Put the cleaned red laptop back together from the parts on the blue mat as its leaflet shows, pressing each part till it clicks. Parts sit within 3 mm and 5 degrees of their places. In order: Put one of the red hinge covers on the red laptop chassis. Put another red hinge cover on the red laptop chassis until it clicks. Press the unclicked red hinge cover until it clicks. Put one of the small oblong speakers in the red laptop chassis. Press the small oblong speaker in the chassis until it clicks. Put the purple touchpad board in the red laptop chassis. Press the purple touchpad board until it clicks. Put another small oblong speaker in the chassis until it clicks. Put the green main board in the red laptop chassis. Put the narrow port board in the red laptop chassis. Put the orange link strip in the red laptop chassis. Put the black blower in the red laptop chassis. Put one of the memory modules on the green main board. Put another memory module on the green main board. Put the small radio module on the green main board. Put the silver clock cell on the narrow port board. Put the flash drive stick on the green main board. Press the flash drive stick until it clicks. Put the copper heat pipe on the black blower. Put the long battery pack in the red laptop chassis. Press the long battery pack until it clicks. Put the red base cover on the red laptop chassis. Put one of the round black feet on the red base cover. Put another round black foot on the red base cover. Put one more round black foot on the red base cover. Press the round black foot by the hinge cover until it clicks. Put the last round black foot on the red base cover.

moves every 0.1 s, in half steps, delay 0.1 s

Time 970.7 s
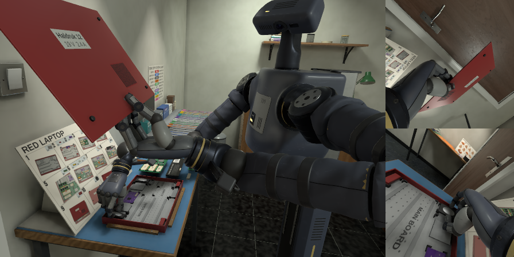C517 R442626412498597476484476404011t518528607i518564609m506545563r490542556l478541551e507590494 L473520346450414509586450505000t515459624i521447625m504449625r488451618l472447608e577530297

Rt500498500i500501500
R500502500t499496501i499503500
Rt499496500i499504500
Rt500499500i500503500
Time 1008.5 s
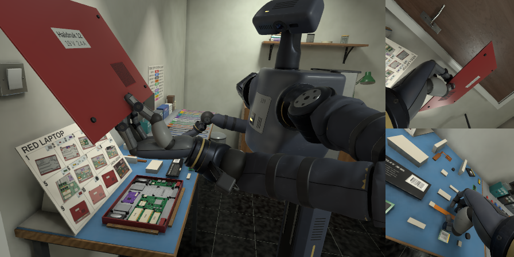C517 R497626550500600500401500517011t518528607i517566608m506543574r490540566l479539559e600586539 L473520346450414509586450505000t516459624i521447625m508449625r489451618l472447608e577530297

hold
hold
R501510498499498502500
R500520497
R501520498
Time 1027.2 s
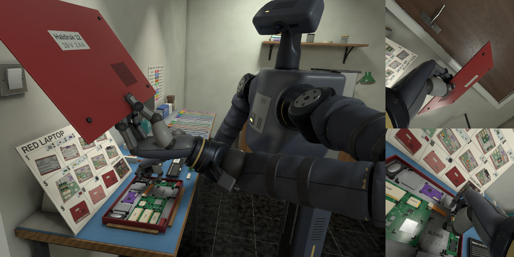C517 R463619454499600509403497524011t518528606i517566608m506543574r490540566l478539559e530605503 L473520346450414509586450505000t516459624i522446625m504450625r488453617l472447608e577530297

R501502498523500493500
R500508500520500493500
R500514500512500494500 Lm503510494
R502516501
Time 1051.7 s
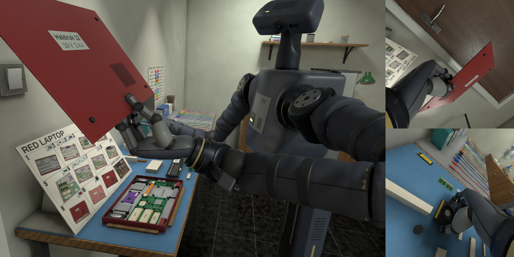C517 R456627563500600500516500599048t515503624i515590626m506544574r490540566l478539559e530598525 L473520346450414509586450505000t515459624i521447625m504449625r488452617l472447608e577531297

R500502500
R500504500
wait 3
Rt500505500i500496500
hold
Rt500505500
Rt500505500i500495500
Rt500505500
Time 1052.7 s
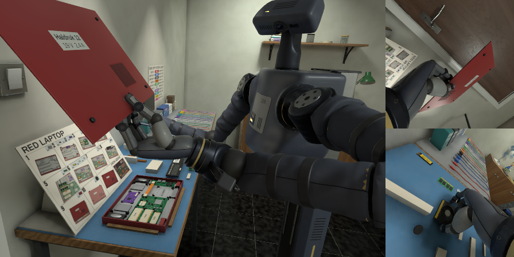C517 R456627563500600500516500599044t514506624i515589625m506544574r490540566l478539559e530598525 L473520346450414509586450505000t515459624i521447625m504449625r488452617l472447608e577531297

Rt501505500i501495500 Lt500462477i498524487m501511494
Rt501505500i501494500
hold
Rt500500501i500494500
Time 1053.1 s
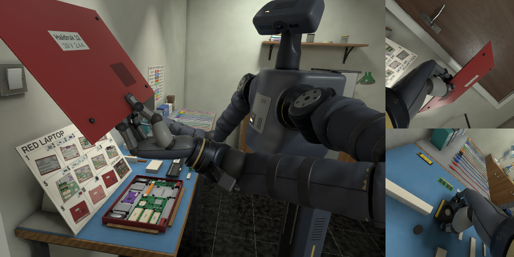C517 R456627563500600500516500599039t515510624i515585625m506544574r490540566l478539559e530598525 L473520346450414509586450505000t515459624i520447625m505449625r488452617l472447608e577531297

Rt500503500i500495500
Rt501509500i501490500m500500498r500501498l500500498
Rt501516498i501486499m500500497r500500497l501500497
Rm500500497r500500497
Ri501485499m500500497r500500497l501501497
Rt501515499i502484499m500500497r500500497
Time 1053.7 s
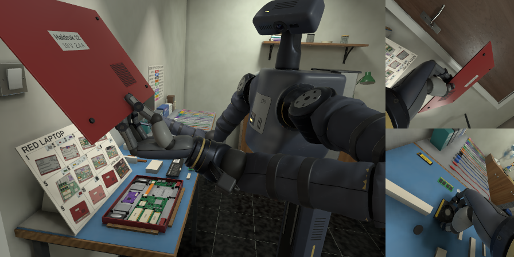C517 R456627563500600500516500599037t515512624i515584625m506544571r490540563l479539557e530598525 L473520346450414509586450505000t515459624i520447625m505449625r488452617l472447608e577531297

Rm500500497r500500497l500500498
Rm500500497r500500497l500500498
R500498500
R501486498i501484499m500500497r500501497l500501498
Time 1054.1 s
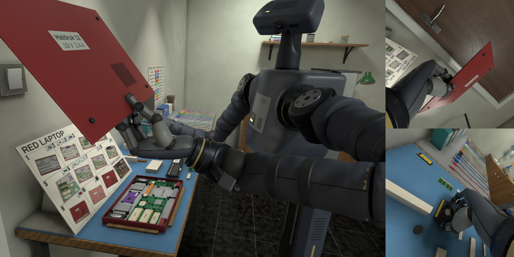C517 R456627563500600500516500599037t515512625i516584625m506544567r490540559l479540553e530598525 L473520346450414509586450505000t515459624i520447625m505449625r488452617l472447608e577531297

R502474491500492500500e506496512
R504468475500480500500m500500497
R507470458500466500500m500501498r500501499l500501499
R509474442500454500500
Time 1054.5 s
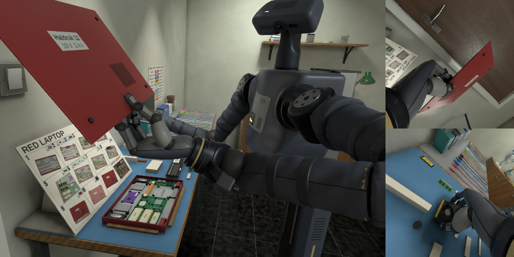C517 R456623560500600500508500600037t515512625i515583626m506544565r490541557l478541552e532597527 L473520346450414509586450505000t515459624i520447625m505449625r488452617l472447608e577531297

R511480433500446500500
R511486430500444500500m500501499r499501499
R511488430500444500500
R512490429498442499500e542500517
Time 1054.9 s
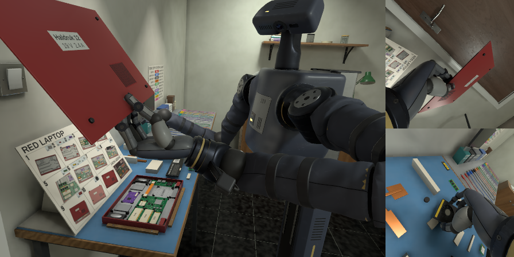C517 R459618546500600501470499595037t515512625i515583626m506545563r490542556l478542551e542600529 L473520346450414509586450505000t515459624i520447625m505449625r488452617l472447608e577531297

R510492427498442499500e540496520
R509492429500442500500
R511494430499442502500
R512496429497442500500
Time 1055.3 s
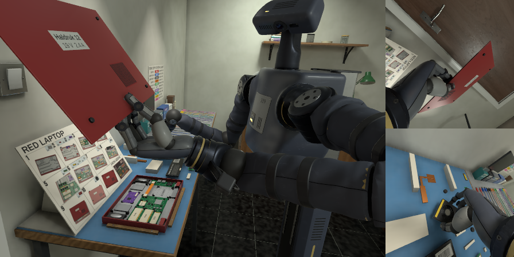C517 R462616530500600501432499573038t515511625i515583626m506546562r489542556l478542551e550600533 L473520346450414509586450505000t515459624i520447625m505449625r488452617l472447608e577530297

R511496430498442499500
R509496429498442499500
R509496429498444499500
R511498430499444502500
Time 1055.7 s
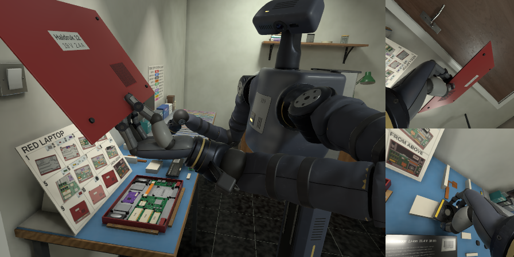C517 R465615514501600501407500536038t515511625i515583626m506546562r489542556l478542551e555598537 L473520346450414509586450505000t515459624i520447625m505449625r488452617l472447608e577530297

R512498429499442502500
R512498429498442499500
R509498429498442499500
R508500430499442502500
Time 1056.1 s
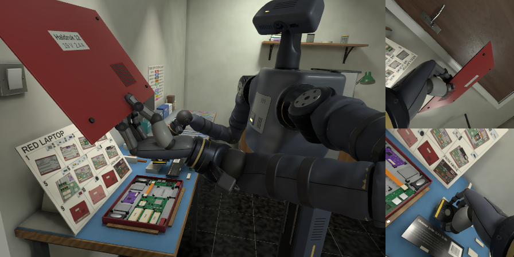C517 R468615498501600501400501493038t515511625i515583626m506546562r489542556l478542551e555595541 L473520346450414509586450505000t515459624i520447625m505449625r488452617l472447608e577530297

R509500429497442500500
R509500429498444499500
R509502429500444500500
R508502430498442499500
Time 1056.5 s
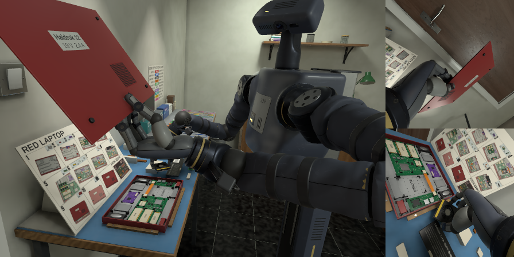C517 R471615480500600501416501446038t515511625i515583626m506546562r489542556l478542551e547592543 L473520346450414509586450505000t515459624i520447625m505449625r488452617l472447608e577530297

R508502430498442499500
R509504429497442500500
R509506429497444500500
R508506433500446500500
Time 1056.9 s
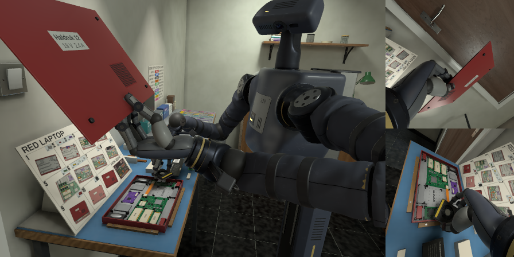C517 R474616465500600500448500415038t515511625i515583626m506546562r489542556l478542551e536592539 L473520346450414509586450505000t515459624i520447625m505449625r488452617l472447608e577530297

R508508440500452500500
R506512449498460499500
R504516465498472499500
R502518484499486502500
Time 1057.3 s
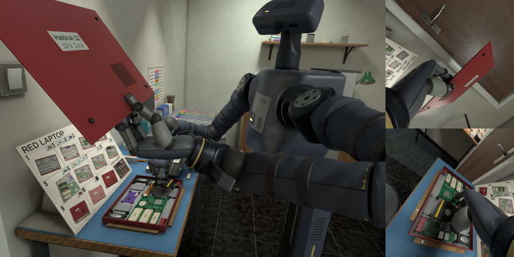C517 R476618453500600501477501403038t515511625i515583626m506546562r489542556l478542551e529592533 L473520346450414509586450505000t515459624i520447625m505449625r488452617l472447608e577530297

R502516494499494502500
hold
hold
hold
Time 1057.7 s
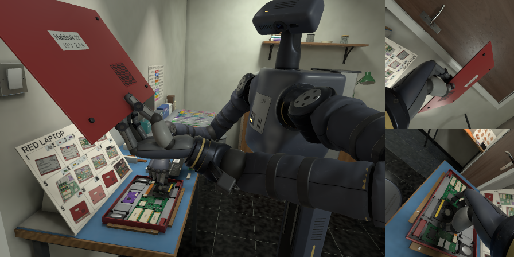C517 R477621451500600500484500401038t515511625i515583626m506546562r489542556l478542551e529593532 L473520346450414509586450505000t515459624i520447625m505449625r488452617l472447608e577530297

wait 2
R500504503502502501500
R500510503505502504500
R500512503
R502510501502500501500
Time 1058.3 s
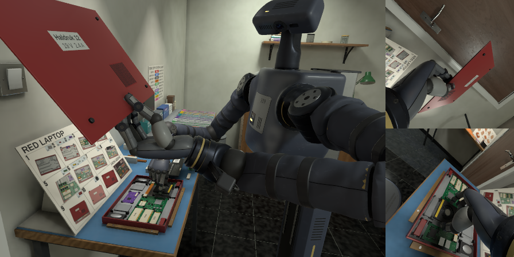C517 R477622451499600502483501401038t515511625i515583626m506546562r489542556l478542551e529593532 L473520346450414509586450505000t515459624i520447625m505449625r488452617l472447608e577530297

hold
R500502500
hold
hold
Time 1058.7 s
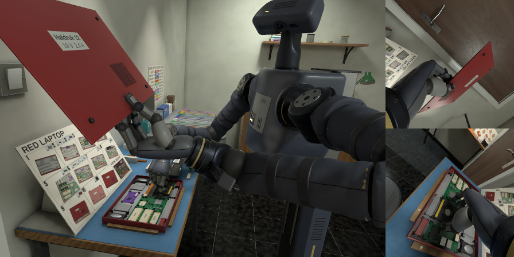C517 R477623451498600502483502402038t515512625i515583626m506546562r489542556l478542551e529593532 L473520346450414509586450505000t515459624i520447625m505449625r488452617l472447608e577530297

hold
Rt500508500i500492500
Rt500499500i500499500
Rt500498500i500501500
Rt500497500i500502500
Ri500502500
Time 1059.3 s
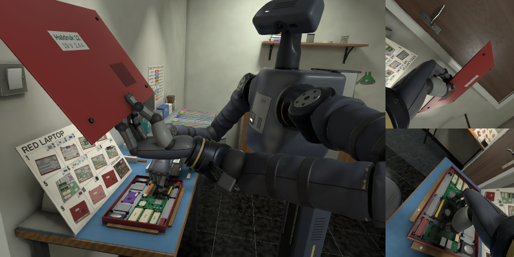C517 R477623451498600502483502402040t515510625i515584626m506546562r489542556l478542551e529593532 L473520346450414509586450505000t515459624i520447625m505449625r488452617l472447608e577530297

hold
R500496500i500501500
R500488500
R500486500t500499500m500499502r500499502l500499501
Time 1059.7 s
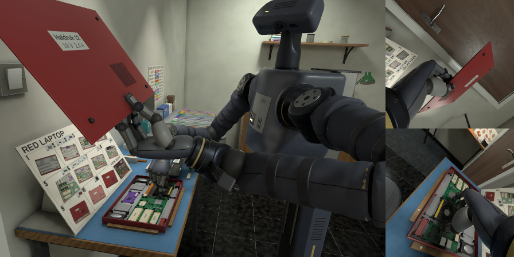C517 R477622451498600502483502402043t515508625i515587626m506546562r489542556l478542551e529593532 L473520346450414509586450505000t515459624i520447625m505449625r488452617l472447608e577530297

Rm500499506r500499504l501498503
Rl501498506
Rm500500506r500499506l501499503
Rm500500505l500500502 Lt501462477m500512493
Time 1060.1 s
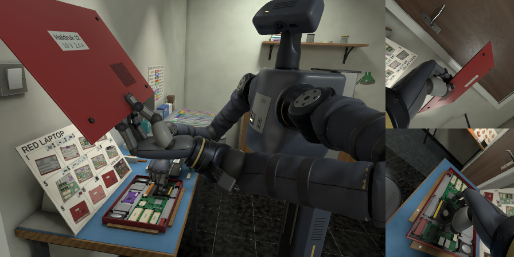C517 R477621451498600502483502402043t515507625i515587626m506544568r490541560l478539555e529593532 L473520346450414509586450505000t515459624i520447625m505449625r488452617l472447608e577530297

Rt500506500i500493500m500499506r500499505l500500504
R500498500498500499500t500510500i500489500
Rt500510500i500489500 Li498523487m497515491
R500498500498500499500t500509500i500490500
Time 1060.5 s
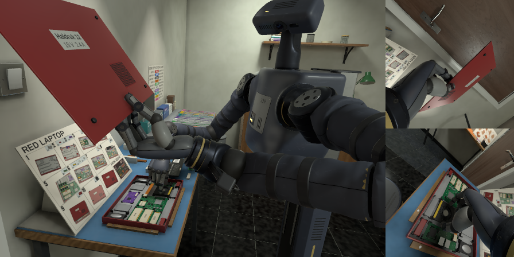C517 R476621451499600502483502401029t515515625i515577626m506543574r490540566l478539559e529593532 L473520346450414509586450505000t515459624i521447625m507449625r488452617l472447608e577530297

Rt500508500i500494500
R500498500498500499500t500502499i500494499m500500499 Li497522488m499512493
Rt501517496i502480495m500500497r500501498l501500498
R501498498498500499500t500504499i500495499m500500499r501500500l501500500
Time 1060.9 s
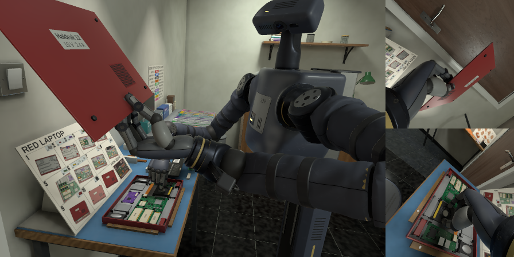C517 R476621451500600501483501401019t515522624i515569625m506543574r490540566l478539560e529593532 L473520346450414509586450505000t516459624i522447625m508449625r488451618l472447608e577530297

Rt501513497i501489497m500500498r500500498l501500498 Li497520490m497516491
Rt500493502i499511503m500500502r500500501l500500501
R500502500t499493502i499509502 Li497520489m498515492
R500506500i499510502 Lt502462477i498523487m501510495
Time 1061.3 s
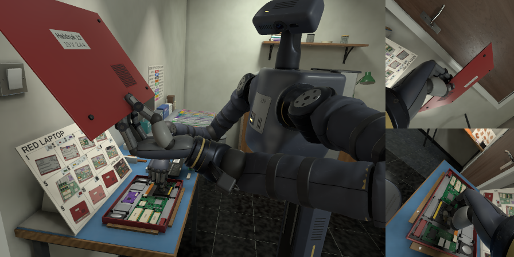C517 R477621451500600500483500401013t515526624i516567625m506543574r490540565l479539559e529593532 L473520346450414509586450505000t515459624i521447625m503449625r488452617l472447608e577530297

R500510500
R500510500t500499500
R502514501
R502518501
